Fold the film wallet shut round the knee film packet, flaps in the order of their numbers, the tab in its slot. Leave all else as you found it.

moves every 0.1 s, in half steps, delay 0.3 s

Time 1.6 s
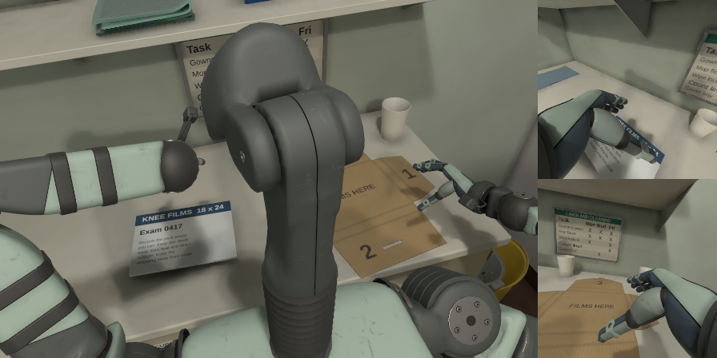C542 R574649403431563534514465593081t513490603i518589604m503590605r489590602e616654303 L446615397528567569595492470081t513510603i518411604m503410605r489410602e417558315

hold
hold
hold
E499501
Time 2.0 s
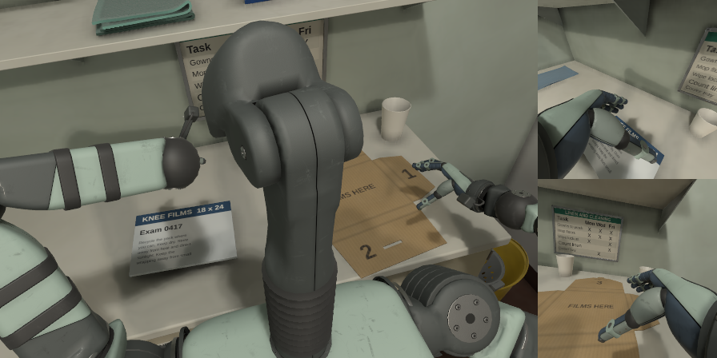C542 R574649405431564534514465593081t513490603i518589604m503590605r489590602e616654304 L446616399528568568595492470081t513510603i518411604m503410605r489410602e417559316

E494516
E484542
E475565
E473571
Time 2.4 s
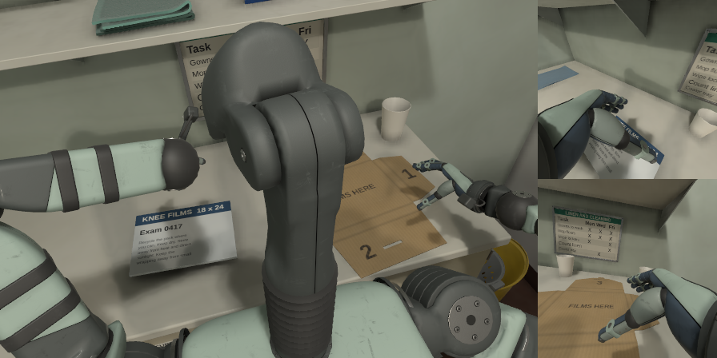C542 R574649405431564534514465593081t513490603i518589604m503590605r489590602e616654304 L446616398528567568595492470081t513510603i518411604m503410605r489410602e417558316

E479554
hold
hold
hold
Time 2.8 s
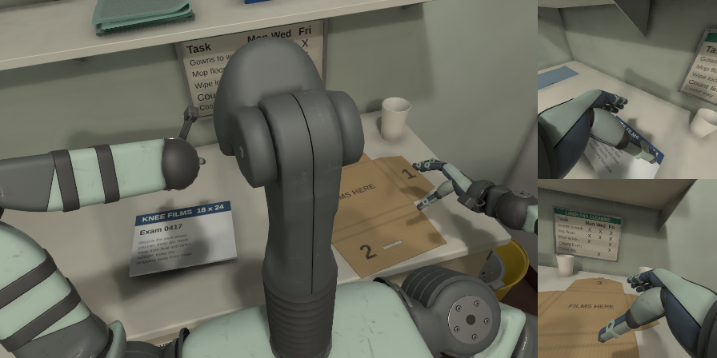C542 R574649405431564534514465593081t513490603i518589604m503590605r489590602e616654304 L446616398528567568595492470081t513510603i518411604m503410605r489410602e417558316

hold
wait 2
R474498498505492497500t500501500i500499500m500499500r500499500 L488506497507514506500t500499500i500501500m500501500r500501500
R451496497511482496500t500504501i500496501m500496500r500496500 L478512497512526511500t500496501i500504501m500505500r500505500
R439494496513478495500t500507501i500493501m500492500r500492500 L473516494513532513500t500493501i500507501m500508500r500508500
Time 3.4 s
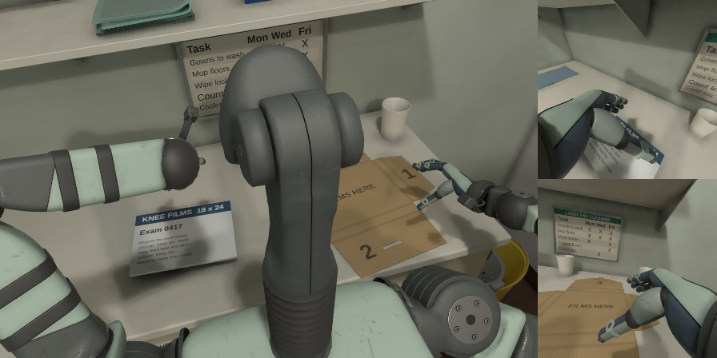C542 R574649405431564534514465593081t513490603i518589604m503590605r489590602e616654304 L446616398528567568595492470081t513510603i518411604m503410605r489410602e417558316

R439496496512478494500t500508501i500493501m500490500r500490500 L473516494515532514500t500492501i500507501m500510500r500510500
R441498497512480494500t500506500i500495500m500495500r500495500 L475516494515532514500t500494500i500506500m500505500r500505500
R443496497513480495500t500505500i500496500m500496500r500496500 L476516497515532514500t500495500i500504500m500504500r500504500
R443496497513478497500t500509501i500495501 L478514497515532514500t500491501i500505501m500503500
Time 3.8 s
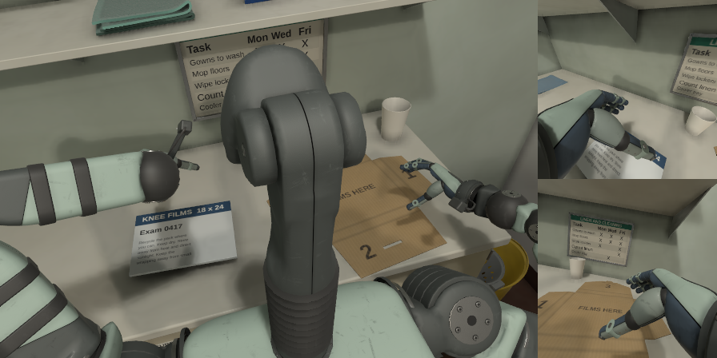C542 R566649405429563531503459591079t513494604i518585605m503585605r490585602e616654306 L443618398534565568589500455079t513506604i518415605m503415605r490415602e408562313

R441498499511478496500t500501500i500499500m500499500r500499500e504496534 L477514495515532514500t500499500i500501500m500501500r500501500
R441498499512480494500m500499500r500499500 L477514495515534514500
R441496497512480494500i500501499 L474514496515534514500
R441496497513478495500 L474512496515532514500
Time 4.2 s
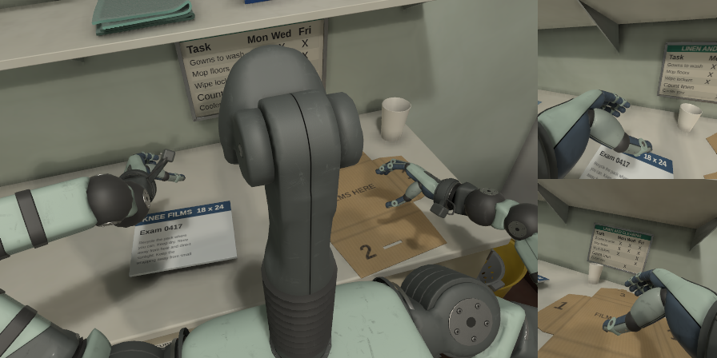C542 R553649404427564525488452587064t513502605i518578606m503579605r490579602e617653311 L438622397543562566576515437063t513498605i518422606m503422605r490422602e392575308

R443496497513478495500 L477512495517532514500
R445498498511478496500 L479512495517532516500
R445498498511480496500 L476512497517532516500
R445496498512480494500 L476512497517532516500
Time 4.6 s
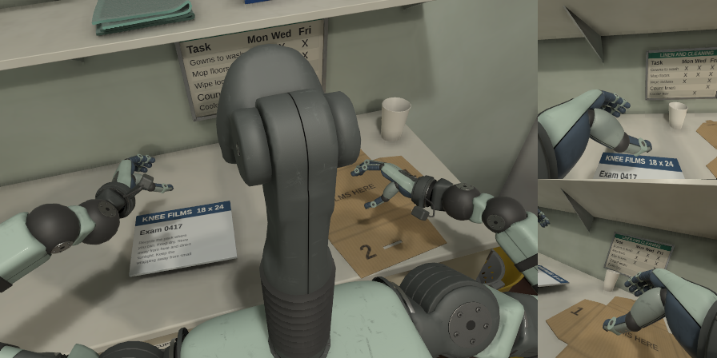C542 R540648404426565519472445579064t513501605i518578605m503578605r490578602e619650319 L433625397552560561557528423064t513499605i518423605m503422605r490422602e377598297

R445498498512480494500e509422558 L476514497515532514500
R445498500511480496500e503396566 L476512497515532514500
R443498497511480496500 L478514497515532514500
R447498498513480495500 L478514497515532514500
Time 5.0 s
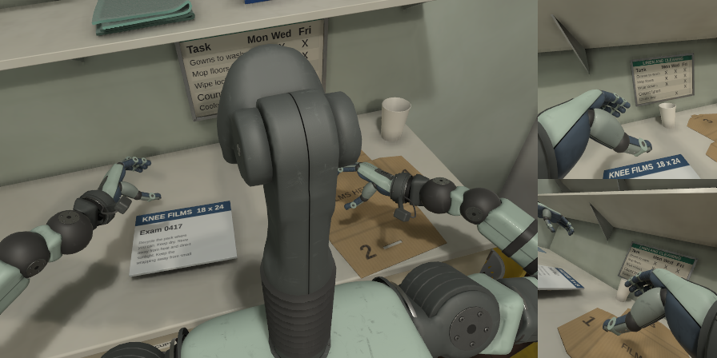C542 R528648404426566513458440568064t513501604i518578605m503578605r490578602e621642330 L428628396559560554534543416064t513499604i518422605m503422605r490422602e373614288

R447498498513478495500 L479514495515532516500
R443496497513478497500 L479514495515532516500
R441494499511480496500 L478514497515532514500
R441496497511480496500 L478514497515532514500
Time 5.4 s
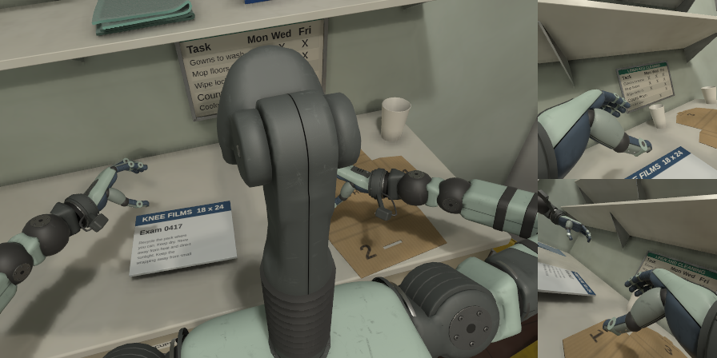C542 R516648404427568508446436556064t513501604i518578605m503578605r490578602e619618345 L424632396565561546509554416064t513499604i518422605m503422605r490422602e373619285

R443496497513478495500 L481514495515532514500
R445496498513478495500 L481514495515530514500
R443496497511478496500 L481514495513530513500
R443498497511480496500 L480514497513532515500
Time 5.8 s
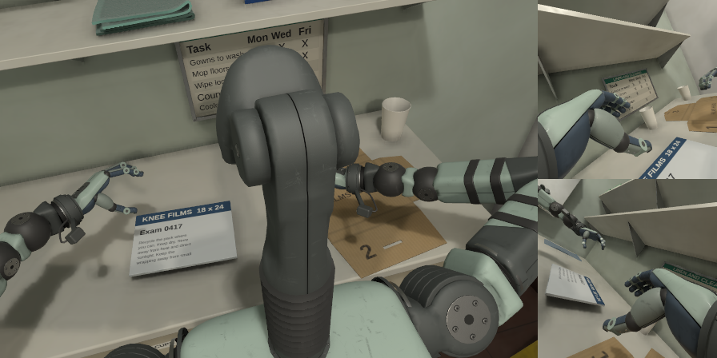C542 R503647404429570502436434541064t513501604i518578605m503578605r490578602e608604360 L419635395568563537484562424064t513499604i518422605m503422605r490422602e373617288

R443498497513480495500 L480514497515532516500
R445498500513478495500 L480516497515532514500
R443498497512478494500 L481518495513532513500
R443500497511478496500 L481520495513532515500
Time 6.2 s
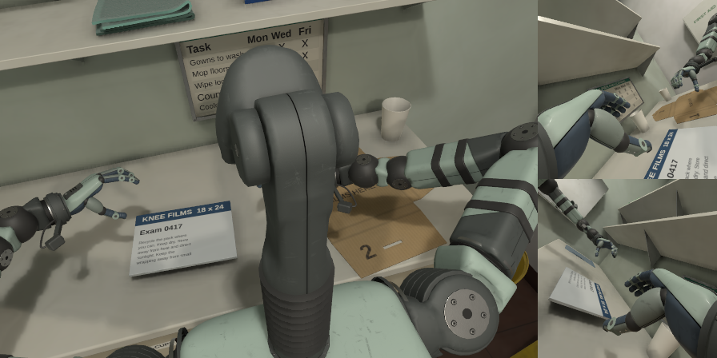C542 R491647403431573497429434524064t513501604i518578605m503578605r490578602e596599370 L414639395569567528461567437064t513499604i518422605m503422605r490422602e373614296

R445506498511480496500 L481520495515530516500
R449520498511482496500 L482524498515530514500
R451534497511482496500 L482530496513532513500
R462550497509486496500 L484546496513532513500
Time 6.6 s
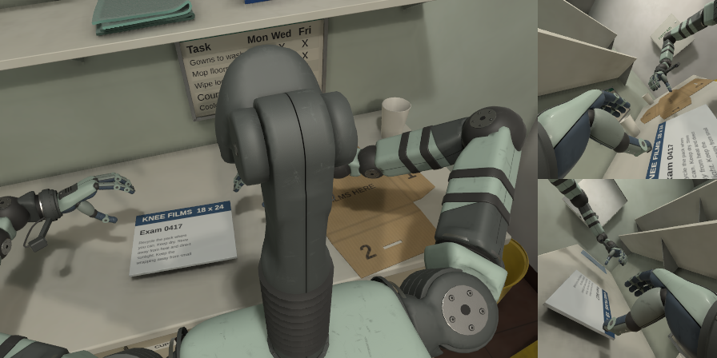C542 R478647403435576493424435505064t513501604i518578605m503578605r490578602e583596378 L409643394567572519441567456064t513499604i518422605m503422605r490422602e375612306

R472558498507490497500 L486562497513528513500
R486564497 L494582499508518508500e513536540
R497564497502498500500 L502588499503508503500
R501540496 L505558497
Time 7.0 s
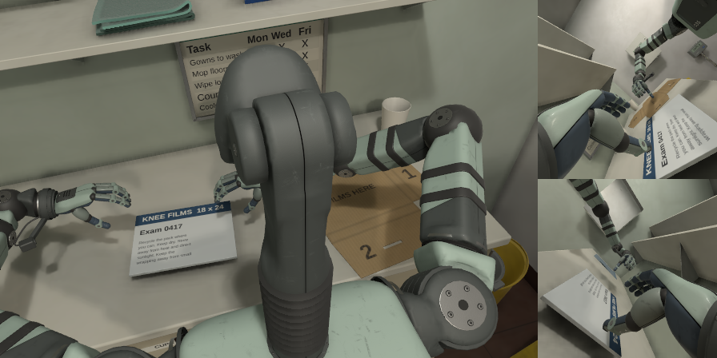C542 R467654403439578491422438491064t513501604i518578605m503578605r490578602e570599385 L405650393563577512426564479064t513499604i518422605m503422605r490422602e377617317

hold
hold
hold
hold
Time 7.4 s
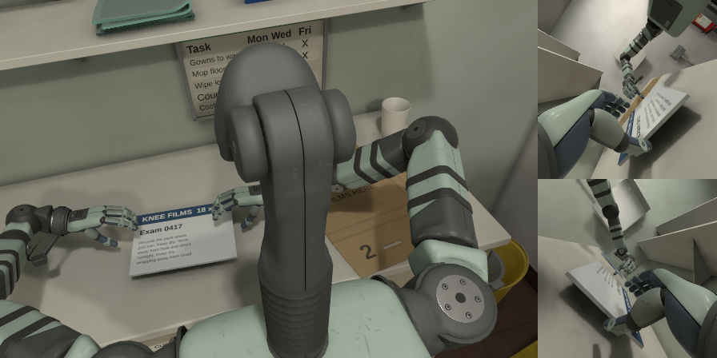C542 R465667403439579490422438488064t513501604i518578605m503578605r490578602e565606388 L404667393561578509422562488064t513499604i518422605m503422605r490422602e379624322

hold
R504498499 L504498499
R506498499 L507496497
hold
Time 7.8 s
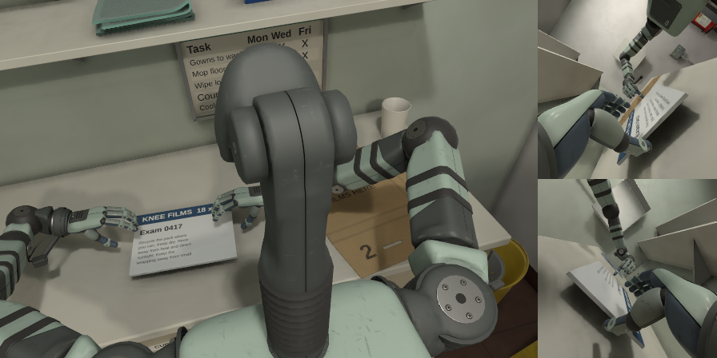C542 R465667403439579490422438488064t513501604i518578605m503578605r490578602e565606388 L404667393561579509422562488064t513499604i518422605m503422605r490422602e379624322

hold
hold
R494508499t500502500i500497500m500498500r500498500 L512510501t500498500i500501500m500502500r500502500
R486516497t500505500i500494500m500495500r500495500 L524522503t500495500i500505500m500505500r500505500
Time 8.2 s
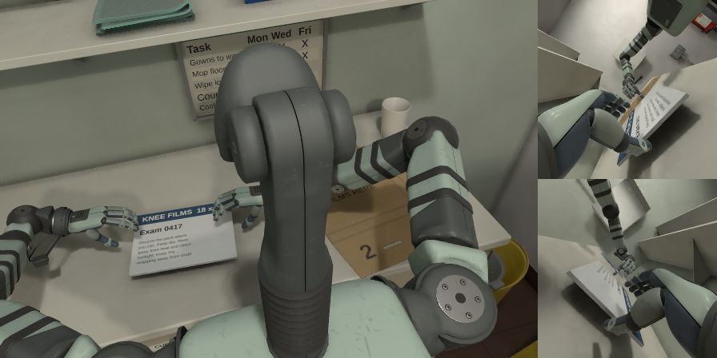C542 R466666403439579490422438488064t513501604i518578605m503578605r490578602e565606388 L404667393561579509422562488064t513499604i518422605m503422605r490422602e379624322

R484520498t500509500i500491500m500492500r500492500 L528526502t500492500i500508500m500508500r500508500
R484520498t500510500i500490500m500490500r500490500 L528526502t500490500i500510500m500510500r500510500
R484520496t500511500i500489500m500489500r500489500 L529526500t500489500i500510500m500511500r500511500
R486518497t500511500i500489500m500489500r500489500 L528524502t500489500i500511500m500511500r500511500
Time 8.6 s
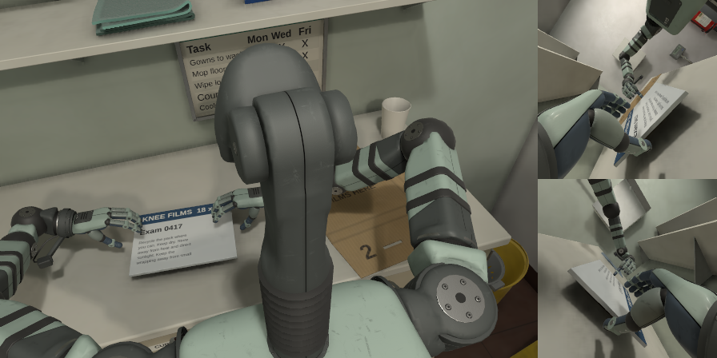C542 R464668403439579490422438488060t513503604i518575605m503576605r490576602e563608388 L406669394561579509422562488060t513497605i518424605m503424605r490424602e379624323

R492512498t500510500i500489500m500489500r500489500 L518514500t500490500i500511500m500511500r500511500
Rt500509500i500496500m500495500r500495500 L509504498t500491500i500506500m500505500r500505500
Rt500498500i500498500m500500499r500495500 Lt500503500i500505500m500505500r500505500
R503500497t500503499m500498499r500496500 Lt500498499i500502499m500501499r500505500
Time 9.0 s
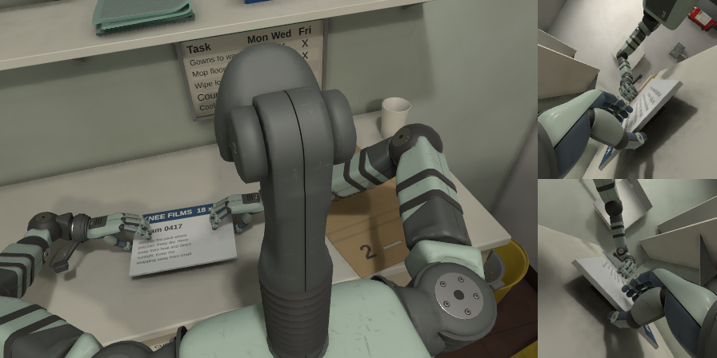C542 R460673403439579490422438488034t513515605i518562605m503563605r490563602e559611390 L412675395561579509422562488035t513485605i518437606m504437605r490437602e380626325

Rt501506498i500496499m500497499 Lt500493498i500504499m500502499
Lt501489498
Rt500506499i500496499m500497500r500498499 Lt501489498i500505499m500503499r500502500
Rt500506499 Lt501489498m500504499r500502499
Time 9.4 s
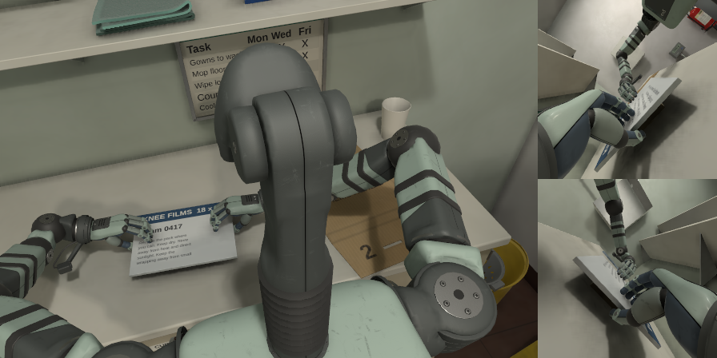C542 R460673403439579491422438488028t513518605i518558605m503559605r490555602e559612390 L412676395561579509422562488028t513483605i518444606m503442606r490445602e380626325

R502498499t500507499 L502496499r500503499
R502494499t500509498i500496499m500497499 L502492499
R502486499 L502486499t500490498r500502500
R502480499t501511498i500494499m500496499 L503480497
R502472499 L505474497
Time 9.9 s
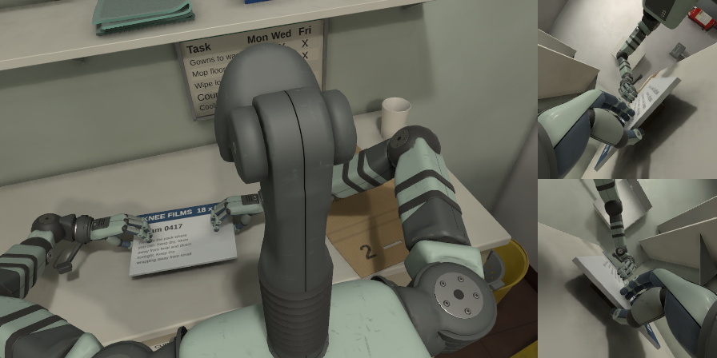C542 R460673403439578490423438488026t513519604i518556605m503559605r490554602e559612390 L412675395562578509423562488024t513480604i518444605m503443605r489447602e380626325

R500468498 L504468499
R500464498 L504464499
R500466498 L505466497
R502478499 L505476497
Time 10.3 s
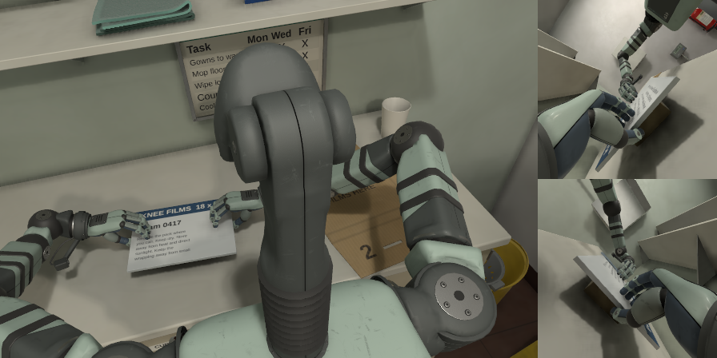C542 R460669403438578490423438488025t513520604i518556605m503558605r490553602e560610389 L412671395562578510423562488023t513480604i518444605m503443605r489448602e380624324

hold
R500498498
hold
B500499500
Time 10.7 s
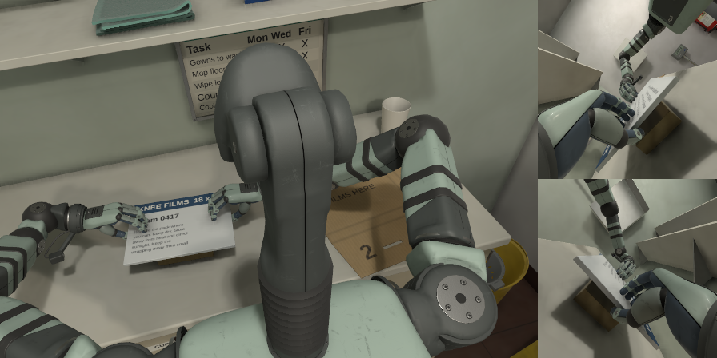C542 R460663403438578490423438488025t513520604i518556605m503558605r490553602e561606388 L412665394562578510423563488023t513480604i518444605m503443605r489448602e379621323

B499493503
L504498499 B499481508
B498468514
B497456518
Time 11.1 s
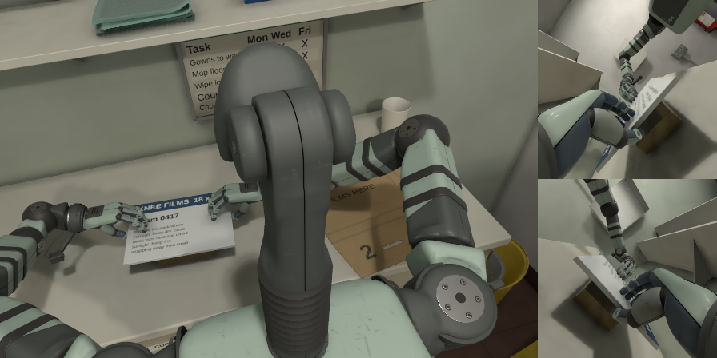C542 R460663403438578490423438488025t513520604i518556605m503558605r490553602e561606388 L412666395562578510423563488023t513480604i518444605m503443605r489448602e379621323

B496446522
B496440524
Li500506499r500502499 B496437526
B496437526
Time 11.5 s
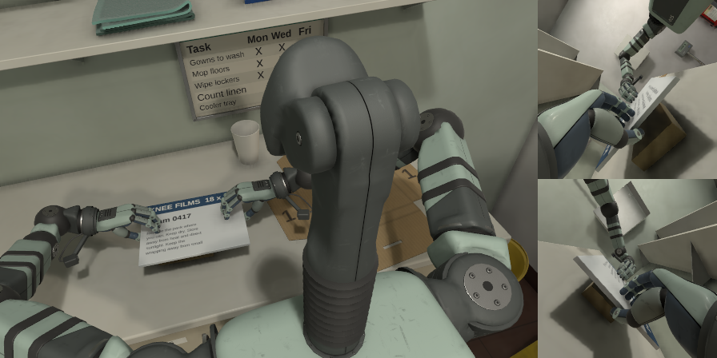C542 R470663403439578488423438485025t513520604i518556605m503558605r490553602e570606392 L422666393561578512424563484023t513480604i518444605m503443605r489448602e390621320

B497440525
B497447523
B497456519
B497468514
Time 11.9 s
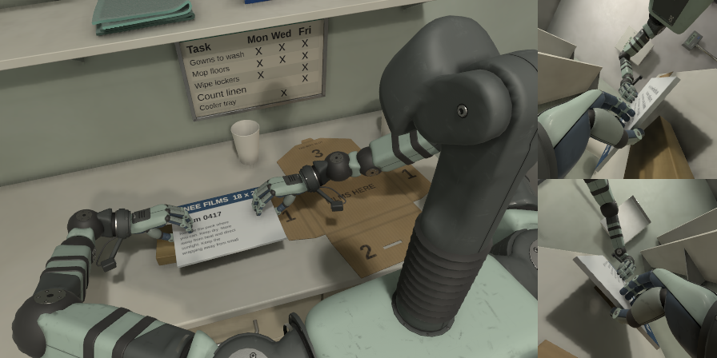C542 R488663406440578483425437479025t513520604i518556605m503558605r490553602e588606402 L441665392560578517425563479023t513480604i518445605m503444605r489449602e414621317

Rt499510498 B498480508
hold
hold
hold
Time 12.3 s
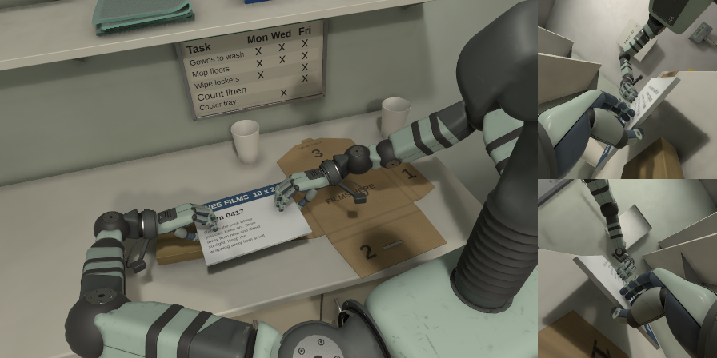C542 R499663408441578480426437475025t513520604i518556605m503558605r490553602e600606410 L454665392559578520426562475023t513480604i518445605m503444605r489449602e432621315

hold
hold
hold
hold
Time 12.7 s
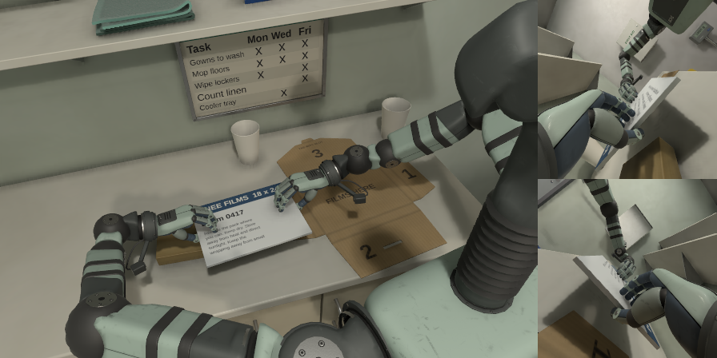C542 R498664407441578480426438475025t513520604i518556605m503558605r490553602e601606411 L453666391560578520426563475023t513480604i518445605m503444605r489449602e433621315

hold
hold
R534500517500500500500 L537500516500500500500
R569500536500498500500 L571500532500498500500
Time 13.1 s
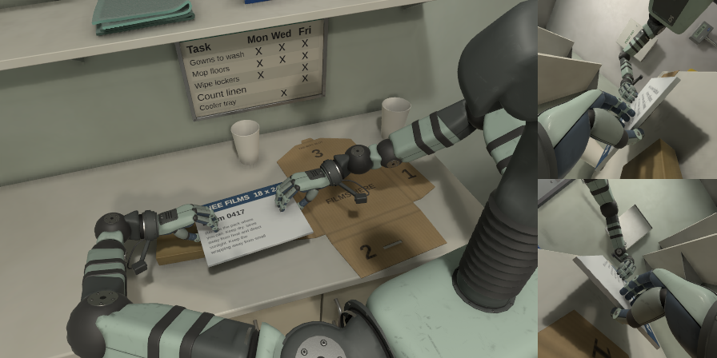C542 R499663408441578480426437475025t513520604i518556605m503558605r490553602e601606411 L454666391559578520426563475023t513480604i518445605m503444605r489449602e433621315

R585500545 L589500542
R585502545 L589500542
R582502543501498498500 L585502540499498502500
R576502541 L581502539
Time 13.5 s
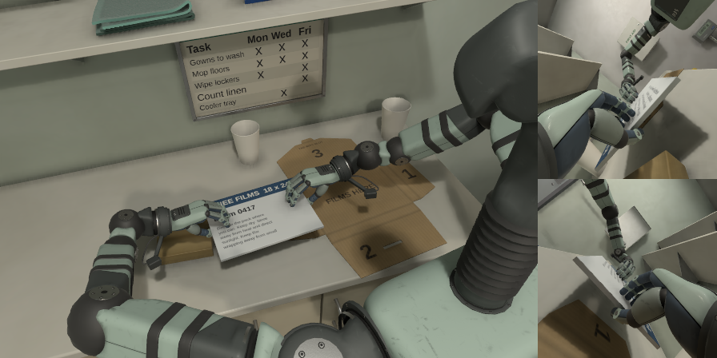C542 R508664413440578479427437475025t512520604i518556605m503558605r490553602e607606411 L462666396560577521427563474023t513480604i518445605m503444605r489449602e434620317

R576502541501498498500 L581500539
R580502543501496498500 L583500540499498502500t499490498i499505498m500501500r501500500
R582502543 L585500540
R580502543t501510498 L585502540
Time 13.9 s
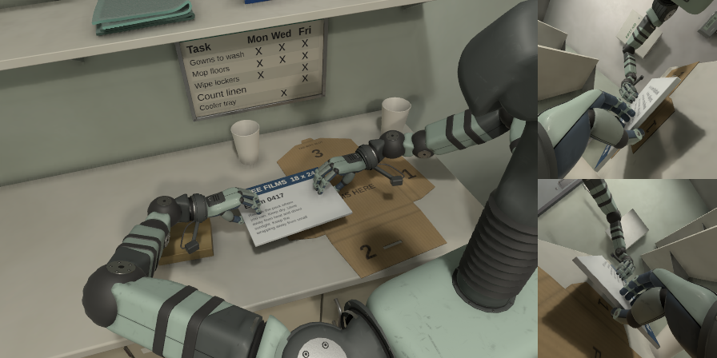C542 R525664422441578479427437474024t512520604i518556605m503557605r490553602e618607410 L480667405560577521427563473023t513480604i518445605m503444605r489449601e437617324

R579504544503498499500 L585504540500498500500
R577506544 L583506540e534512547
R576514541501496498500 L581512539e537518551
R573524538 L579522538499498502500e539524551
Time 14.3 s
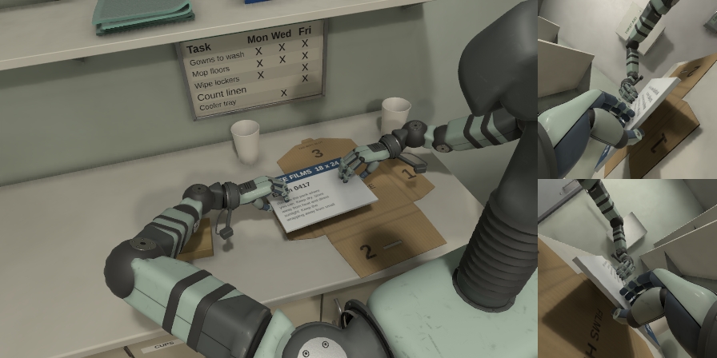C542 R542665432441577478427437473024t513520604i518556605m503557605r490553602e627610408 L497667414559578522427563472023t513480604i517446605m503444605r490449602e441616334

R564542534 L569540536e544534549
R552554526 L557552529
R529538513m500499500 L532536516
R508514501502500496500 L512514503
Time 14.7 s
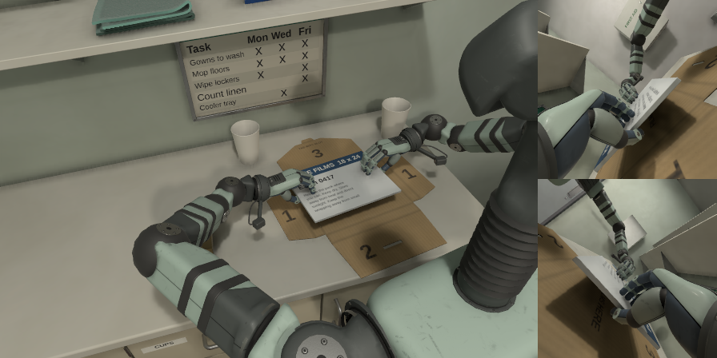C542 R558669442441577477428437472024t513519604i518556605m503557605r490553602e632619407 L513672423559578522428563471023t512480604i517446605m503444605r490449602e448620344

L500498496502500501500
L500498496
L501498498
R497496492502500496500 L502498494500500500500
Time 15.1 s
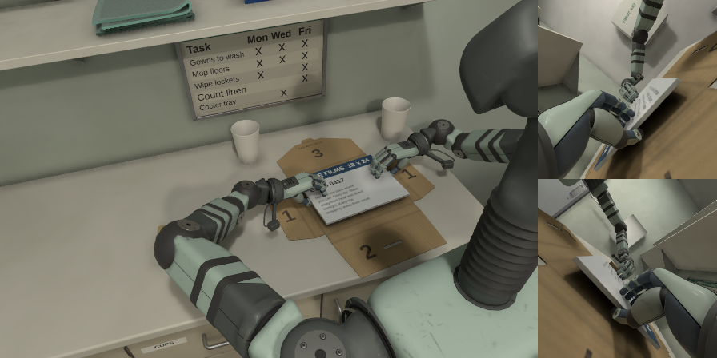C542 R564676445441578477428437472024t513520604i518556605m503557605r490553602e633628406 L519678426559578523428563471023t512480604i517446605m503444605r490448602e454625350

R497494486502500494500 L503498488501502498500
R497492488
hold
hold
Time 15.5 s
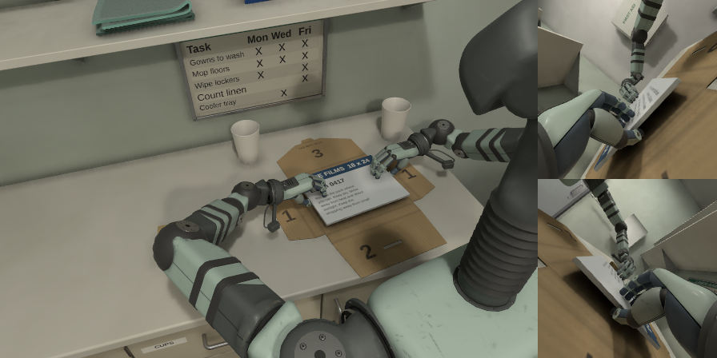C542 R564675444442578477427438472025t513519604i518556605m503557605r490553602e633627406 L519678426559577523428564471023t512480604i517446605m503444605r490448602e453625349

R495500496
hold
R493498495502500496500t500508499i499496499 L502498496498500504500t501492499i500502500
R492500494505500489500t500503500i500499500m500499500 L503500497496500516500t500497500i500501500m500501500
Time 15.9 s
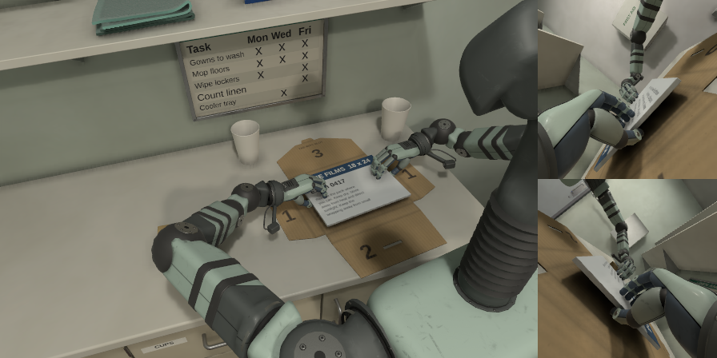C542 R565675443442579478427438472025t513519604i518556605m503557605r490553602e634625406 L519678425560577523429564472023t512480604i517446605m503444605r490449602e453625349

R490502493509498478500t500500499i500501500m500501500 L505502498490502528500t500500499i500499500m500499500
R492500494513498469500t500501499r500501500 L507502499487502536500t500499500r500499500
R495504496513500464500i500501500m500502501r500502500 L504506500486500538500t500497500i500499500m500498501r500498500
R498506499515500461500t500504500i500501500m500501501r500502500 L501508498484500539500t500496500i500500499m500499501r500498500
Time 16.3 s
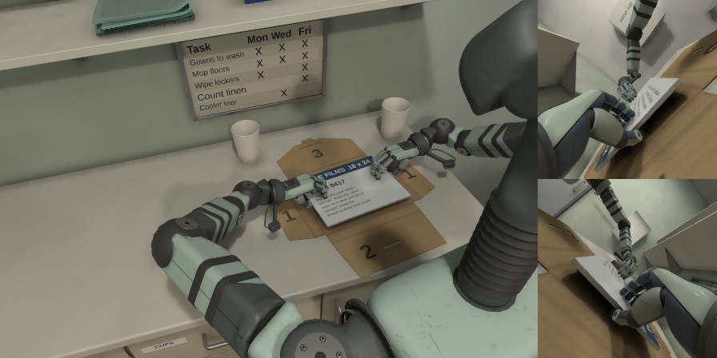C542 R564675443446581479424442471027t513516604i518555605m503557604r490553602e633623406 L520678425555581522425559471025t512483605i517446605m503444604r490449602e453623350

R500508500515500459500t500505500i500501500m500503501r500504500 L497510497484500539500t499496500i500499500m500497501r500496500
R504508502514500462500t500504500i500505500m500506501r500508500e457434495 L493512495485500535500t499498499i500494500m500493500r500492500
R510508502511500468500i500505499m500506500r500510500e463452495 L487512495489498532500i500493500m500493500r500489500
R512504503508500482500 L483508493t500499499i501493500m500494500r499491500
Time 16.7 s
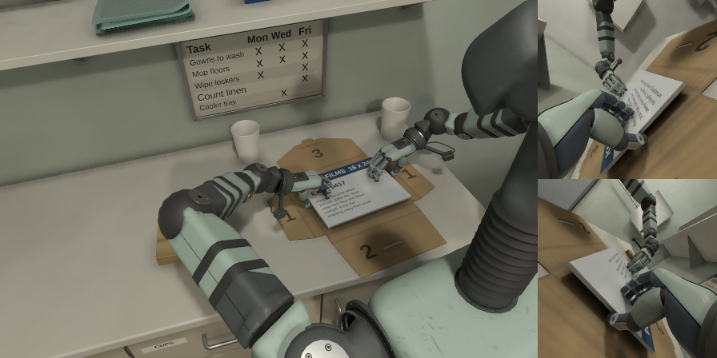C542 R564676443466593487413464466039t513509604i518561606m503561605r490555602e627607407 L520678425533593513413536467036t513490605i517441605m503441605r490447602e459610353

R516496503t499501500i500501500m500501500 L481498490497500507500t500502500i501497500m500498500
R529474504501502498500m500499500 L471476481497498501500t500504500m500501500
R546454504500504500500t499499500 L460456472500496500500t500503501i500501501
R563460501499506502500t500499500 L448462458501494498500t500501500i500501500
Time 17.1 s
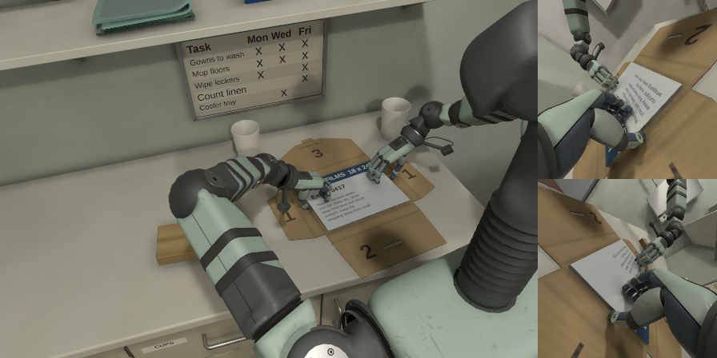C542 R567677444483598494408482464040t513514604i518566605m503567605r490565602e620596406 L517680424517598507408518465038t513484604i517434605m503433605r490436602e465602355

R577482498499508502500 L442482447502492496500
R582494500498508504500 L439492444502490496500t500499500
R576496500498508504500 L443496450502490496500
R548498499 L464498467502492496500
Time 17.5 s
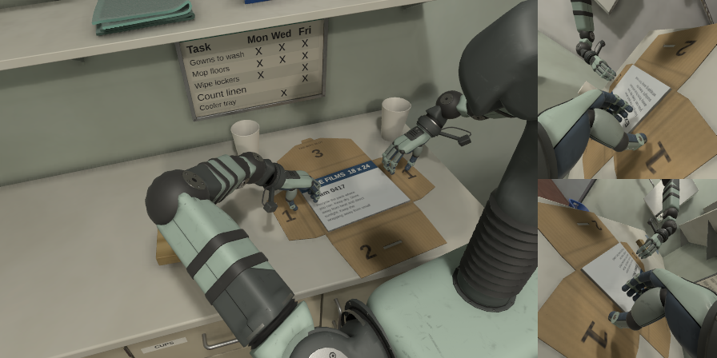C542 R578671445482598494407481468040t512513604i518565605m503566605r490566602e626593403 L508674417517598507409518462041t512488604i518435605m503434605r489435602e459596348

hold
R501498498 L499498497500500500500
hold
hold
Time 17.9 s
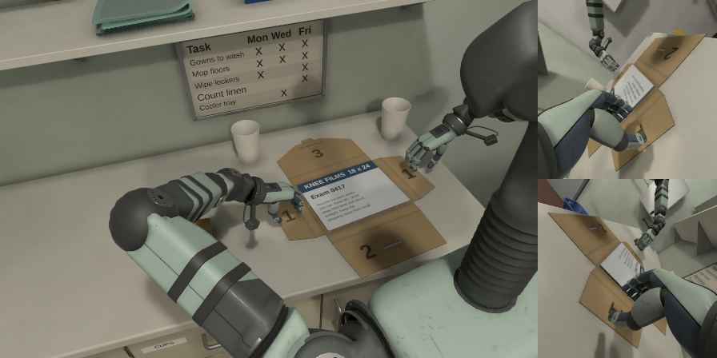C542 R591670446480598494406479472040t512513604i518565605m503566605r490566602e636594399 L499673409519598510413521456040t512487604i518435605m503434605r489435602e450594337

Lt500502501i499496501m500504499
Lt500509502i498489502m500514491r501512496
L499500497t500517500i496482500m501525476r501525483
Lt500520498i496482497m502524463r502530463
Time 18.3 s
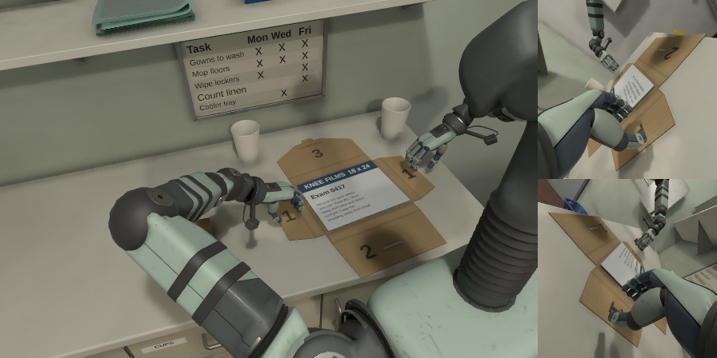C542 R591670446480598494406479472040t512513604i518565605m503566605r490566602e636594399 L499673409519598509413521456040t512487604i518435605m503434605r489435602e450593337

Li497488497m502513469r502518461
Lm501504486r501506476
Lm500501495r500501492
Lm500500497r500500496
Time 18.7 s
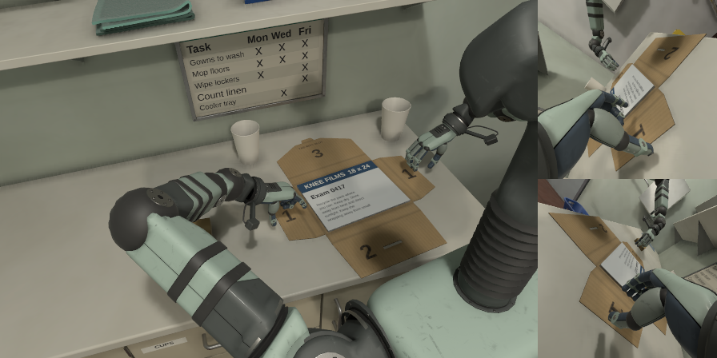C542 R591670446480598494406479472040t512513604i518565605m503566605r490566602e636594399 L499673409519598509413521456054t512506604i514415605m505462573r491465574e450594337

hold
hold
Rt500499501i499502501m500498499
Rt500493501i498509501m500488494r500493498
Rt500485501i497517500m501476480r501478487
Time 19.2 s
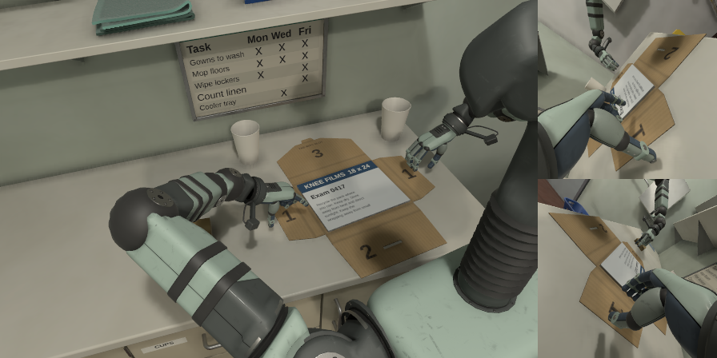C542 R591670446480598494406479472040t512513604i518565605m503566605r490566602e636594399 L499673409519598509413521456060t512510603i513411604m505463563r492466556e450594337

Rt500480499i496519498m502474467r502469467
Rt501483498i497514497m501486468r502478461
Rm501495479r501491470
Rt500496499m500498493
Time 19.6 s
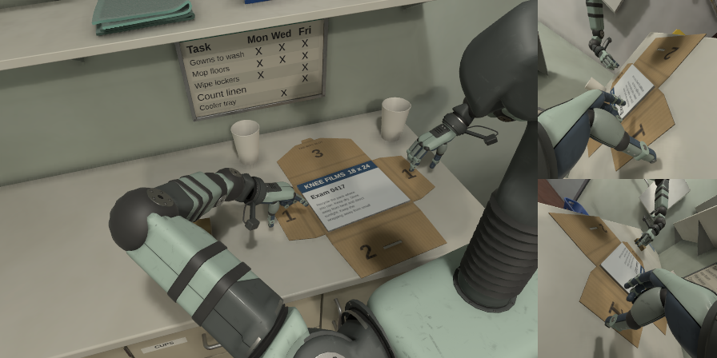C542 R591670446480598494406479472048t512502606i515579606m504546591r490549593e636594399 L499673409519598509413521456060t512510603i513411604m505463562r492466556e450594337

Rm500499496r500500494
hold
hold
hold
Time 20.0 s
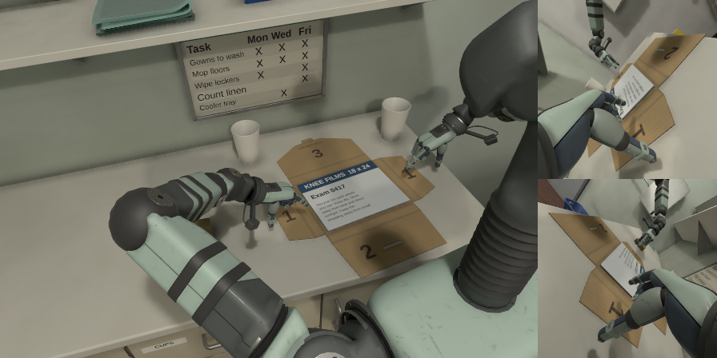C542 R591670446480598494406479472061t513489603i513589604m505536565r491533557e636594399 L499673409519598509413521456060t512510603i513411604m505463562r492466556e450594337

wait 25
R499506497t500503501i500491499 L497506497t501493501i500509500
R499512497t500507501i500487495 L496514498t501490498i500512496
R499516497t500509499i500486491 L496518498t500487493i500513492
R497516497t500510495i500490489 L498516499t500488488i500510488
R498516495t500510489i500496494 L499516497t500491489i500504494e497518507
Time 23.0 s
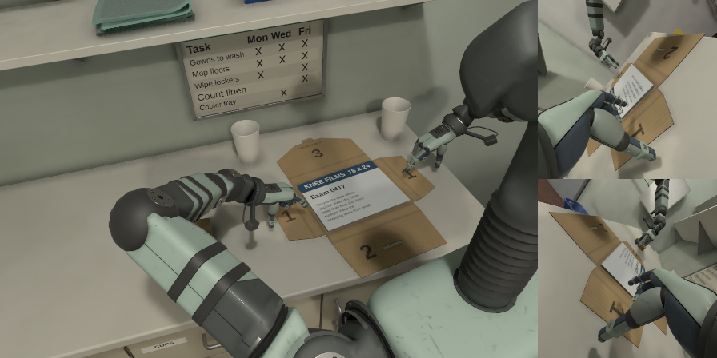C542 R591671446480598493406479472056t513491604i513583604m505536563r492534555e635595399 L498674409519598509413521456053t513506604i513417604m505463562r492466556e450594337

R498514495t500511488i500497496 L499518497t500497494i500504495
R499516497t500509498i500494498m500500499 L497516497t500498499i500502500
R499516497t500498501i500499499m501500500 L497516497t500492500i501510497m500500498r500500498
R499516497t500500497 L498518499t500498500i500501500m499500500r500500499
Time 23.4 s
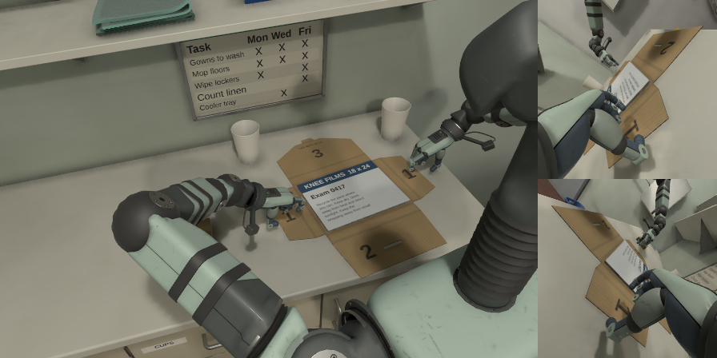C542 R591675446480598494406479472036t513505597i513570593m505536563r492534555e635597400 L498678409519598509413521456033t513492593i513429593m505463562r492466556e450596338

R498516495t500504498i501496499m500500499 L498518499t500492498i501507497m500500499r500500499
R499516497t500514497i501487496m500500497r500500498 L499516497t500503499i500496500m500500501r500500501
R499514497t499499499i499502500m499500500r500500501 L499516497
R500508496t500497498r500500501 Li499495501
